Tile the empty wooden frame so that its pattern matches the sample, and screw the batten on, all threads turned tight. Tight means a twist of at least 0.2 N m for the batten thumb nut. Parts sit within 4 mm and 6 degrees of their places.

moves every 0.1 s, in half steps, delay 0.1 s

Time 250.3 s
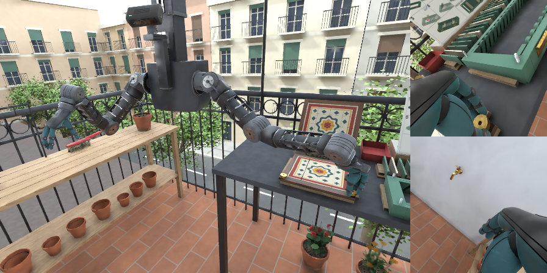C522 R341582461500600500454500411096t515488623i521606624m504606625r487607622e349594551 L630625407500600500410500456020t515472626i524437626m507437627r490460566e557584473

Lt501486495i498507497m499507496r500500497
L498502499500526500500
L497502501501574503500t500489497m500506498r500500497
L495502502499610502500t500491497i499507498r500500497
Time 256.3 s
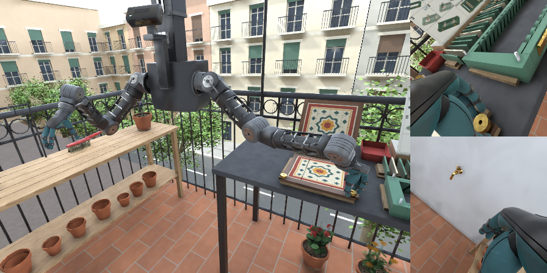C522 R341582461500600500454500411096t515488623i521606624m504606625r487607622e349594551 L630625407500600501410500456023t515472624i524435626m507435626r490460566e556584472

L496502498500586500500t500499499i499503499m500502499e508558582
L495502502500612500500t502493497i499504498m500505497r500500499
L495502502499622502500t502488496i498507498m500507496r500500497
L497500501499624502500t501487496i498509497m500508496
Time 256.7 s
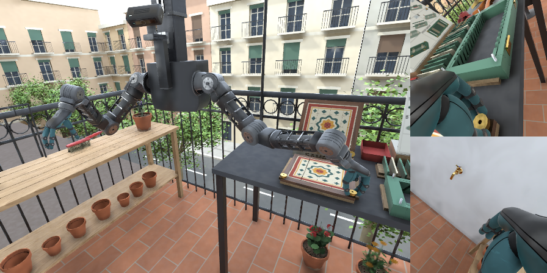C522 R341582461500600500454500411096t515488623i521606624m504606625r487607622e349594551 L630626407500600501401499516019t516470624i525436626m506436626r490460565e559594489

L497500501500622500500r500500497
L497500501500618500500t500489497r500500497
L496500503499614502500
L499500502498610504500r500499497
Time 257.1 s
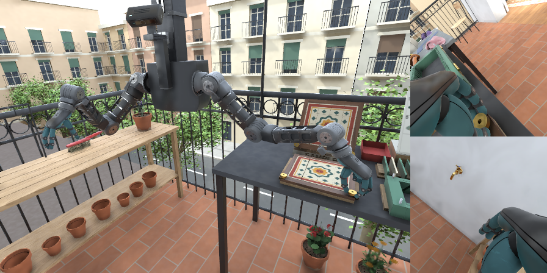C522 R341582461500600500454500411096t515488623i521606624m504606625r487607622e349594551 L630626407500600501455499589018t515469624i524436626m506436625r490460561e566592499

L498500499499608502500
L498498499499590502500t500492498i499506498m500506498r500500499
L497498501499516502500t500497500i500501500m500502500r500501501
L496498503499438502500t500501500i500498500m500498500r500501502
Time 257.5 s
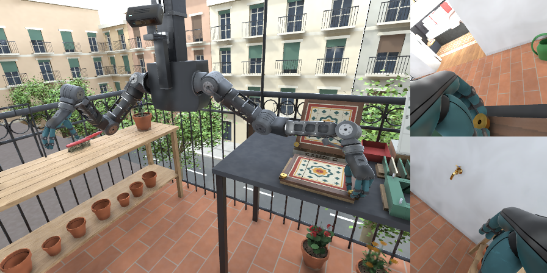C522 R341582461500600500454500411096t515488623i521606624m504606625r487607622e349593551 L630625407500600500509500600019t515470624i524437625m506436625r490459559e573582495

L495500504500398500500t500502499i500496500m500496500
L497502501500392500500t501505500i500494500m500495500
L499500497500388500500t500506500i499493500m500495499r500500503
L500500496498384499500i499496500m500496499r500500504
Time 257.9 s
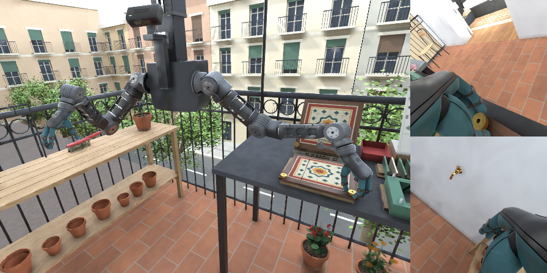C522 R341582461500600500454500411096t515488623i521606624m504606625r487607622e349593551 L630626407499600501444499583029t515474624i525431626m506430626r490460561e566593500

L500500496499380497500m500498499
L498500495501378498500i500501500m500501500r500500502
L502498496501376498500
L504498497503378499500r500500501
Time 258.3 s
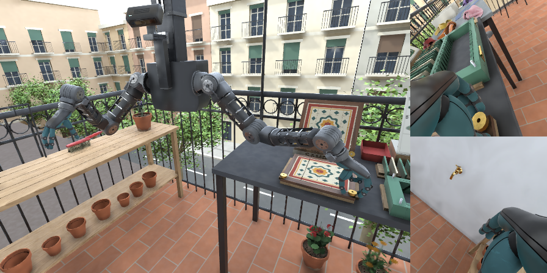C522 R341582461500600500454500411096t515488623i521606624m504606625r487607622e349593551 L629626406499600499401499513034t515477624i524428626m506428625r490460565e558592485

L504498500503398499500t500491500i500510500m500509500
L504496502503442499500t500489500i500513500m500512500
L503500504503480499500t500489500i500509500m500511500
Lt500501500i500502499m500502499
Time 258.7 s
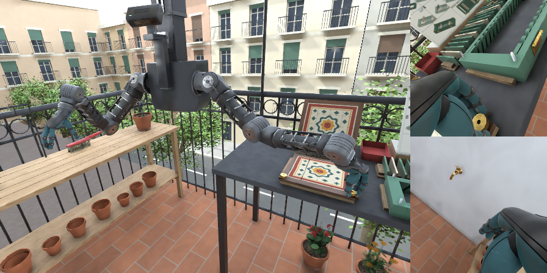C522 R341582461500600500454500411096t515488623i521606624m504606625r487607622e349593551 L630625406499600500410499457020t515471625i524438626m507435626r490460566e557583472

Lt501494498i499502499m499502498r500500499
Lt501488496i499505498m499505497r500500497
L497502501500518500500t501486496i498507498m499507497
L496502500500560500500r500500497
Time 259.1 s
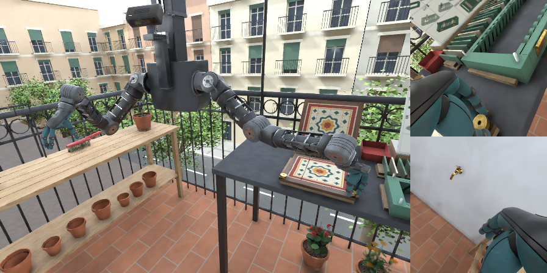C522 R341582461500600500454500411096t515488623i521606624m504606625r487607622e349593551 L630625406500600500410500457019t515470624i524438626m506436626r490460564e557584473

L495502502500600500500t500490497i499507498r500500497
L495502504500620500500t500491498
L497502505501624503500t499490498i499508498r500499497e527530597
L497500505501622503500t499488496i499509497m500508497
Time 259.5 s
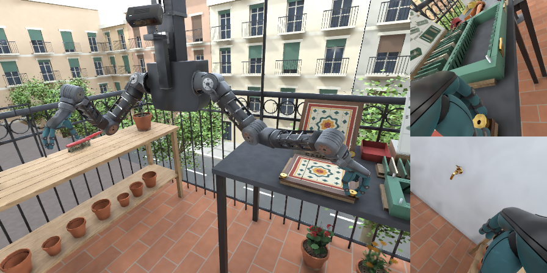C522 R341582461500600500454500411096t515488623i521606624m504606625r487607622e349594551 L630625406500600501403500525018t516470624i524437626m506436626r490460560e560594492

L497502505499618502500t499487496r500499497
L500502504499614502500i498509497
L500500504499612502500m500509497r500499498
L501500503499610502500
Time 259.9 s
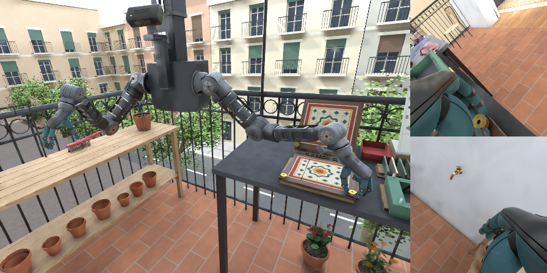C522 R341582461500600500454500411096t515488623i521606624m504606625r487607622e349594551 L630625407500600501453499588018t515469624i524438626m506435626r490459557e568590500

L502500501499608502500
Lt500494499i499504499m500505499e518458462
L502500501499482502500t500499500i500499500m500499500e480522496
L499500502500418500500t499501500i500498500m500497500
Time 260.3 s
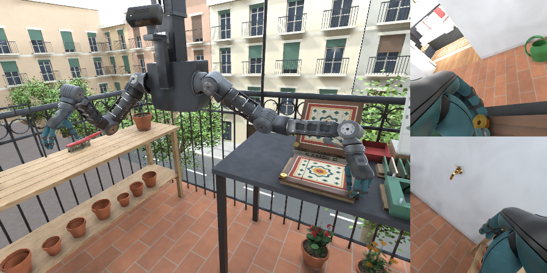C522 R341582461500600500454500411096t515488623i521606624m504606625r487607622e349594551 L630625407500600501507499600019t515471624i524438626m506436626r490458556e572584495

L498502504500392500500t500503500i500496500m500495500
L500500500500390500500t500507500i500492500m500494500r500501503e452548504
L501500498498388499500i499492500m500496499r500501505
L500500496498384499500i499494499m500498499r500501505
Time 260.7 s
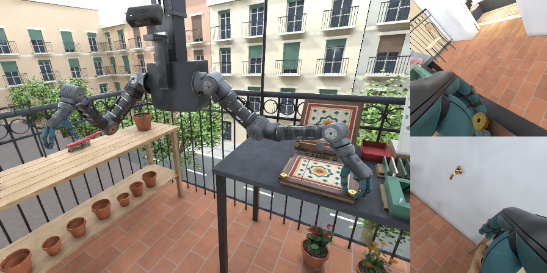C522 R341582461500600500454500411096t515488623i521606624m504606625r487607622e349594550 L630626407499600500430499572033t515476624i524429626m506428626r490459559e562595497

L498500495500378500500i500499499m500500499r500501506
L498500495500376500500i500502500m500501500
L503498495501376498500r500500503
L505500498503380499500t500498500m500502500r500500502
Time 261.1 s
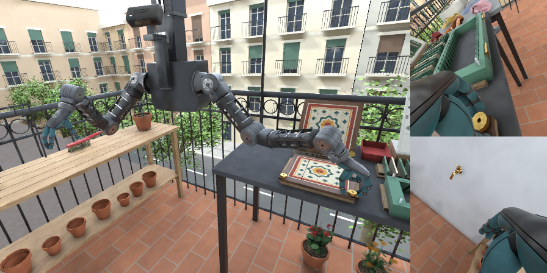C522 R341582461500600500454500411096t515488623i521606624m504606625r487607622e349594550 L629626406499600499400499504034t515477624i524428625m506428625r490460565e555592481

L506498501503414499500t500488500i500512500m500512500
L504498502503460499500i500512500m500512500
Lt500494500i500507500m500505500
L498502504t501496498i500498499m500500498r500500499
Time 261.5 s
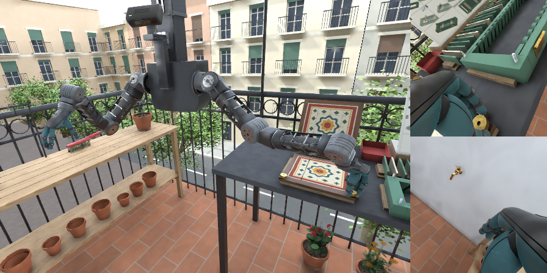C522 R341582461500600500454500411096t515488623i521606624m504606625r487607622e349594551 L630625406500600500410500456020t514472625i524438626m506435627r490460566e555584470

Lt501490496i499500498m500502497r500500497
Lt501488496i499503498m500504497
L499502502500534500500t500493498i499503499m500504498r500500497
L497500501500578500500t500492498i499504499r500500497e507556576
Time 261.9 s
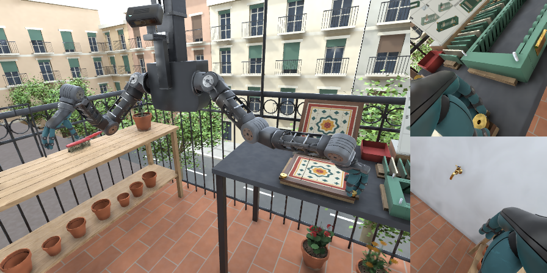C522 R341582461500600500454500411096t515488623i521606624m504606625r487607622e349594551 L630626406500600500409500458020t515470624i524436625m506434625r490460564e555586472

L495500504500610500500t500494498i499503499r500500497
L498500504502622501500t500492498m500505499r500500497
L498500504502624501500t499492497i499505498m500506498r500499497
L500500504499622502500t498491497i499506498r500499497
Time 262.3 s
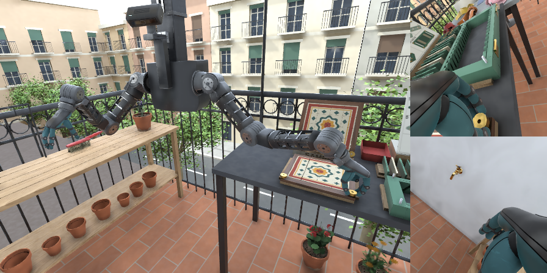C522 R341582461500600500454500411096t515488623i521606624m504606625r487607622e349593551 L630626407500600501406499533019t516469623i523435625m506434625r490460560e558596491

L500500504499618502500
L501500503499614502500t498492498r500499498
L502498501499610502500
L502498501498610504500
